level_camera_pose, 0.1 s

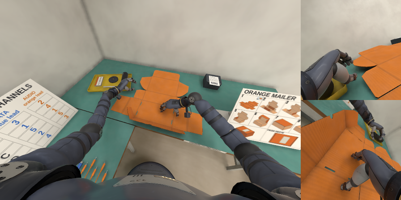R 134 616 371, -2 100 2, -94 -3 34, 96, tips 15 -10 122, 21 104 125, 4 106 125, -12 107 122, -28 104 102. L -135 575 609, 66 61 44, -26 73 -63, 36, tips 15 -22 124, 21 -73 125, 4 -73 125, -12 -73 122, -28 -75 109. Base. Head 5 52. Camera 631, 0 78 62, 100 0 0
R534654343498600502406497534096t500500500i500500500m500500500r500500500l500500500 L466644402566561544474573437036t500500500i500500500m500500500r500500500l500500500 B500500500 E500500

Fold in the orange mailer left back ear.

R534656342499600501406499534085t501503501i501502499m500493502 L466644403566561544474573437036r500499500l500499500
